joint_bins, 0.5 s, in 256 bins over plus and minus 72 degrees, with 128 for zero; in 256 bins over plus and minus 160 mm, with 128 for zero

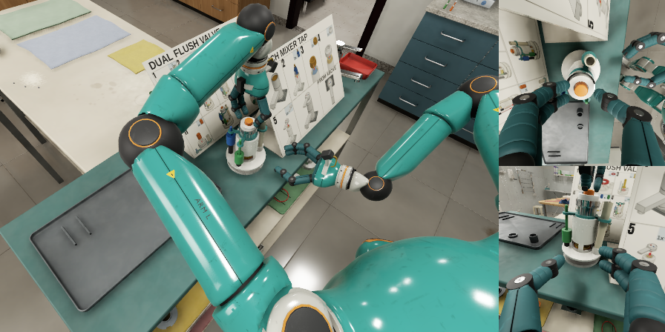R joints 118 50 -114 136 162 65 22, 469 55 88, 69 69 -23, 72 -68 14, 50, tips 0 -34 146, 12 33 147, -12 34 147. L joints 120 55 -71 81 -77 101 -97, 559 139 185, 0 -2 -100, -88 -48 1, 35, tips 0 27 145, 12 -26 146, -12 -26 146. Torso joints 408. Base. Camera 74 313 666, 56 -22 -80, -28 -96 6

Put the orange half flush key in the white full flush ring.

129 127 127 128 128 128 129 103 128 128 128 128 128 128 128 128 128 141 135 121 124 138 134 121 72 128 128 128 128 128 128 128 128 128 128 128 128 128
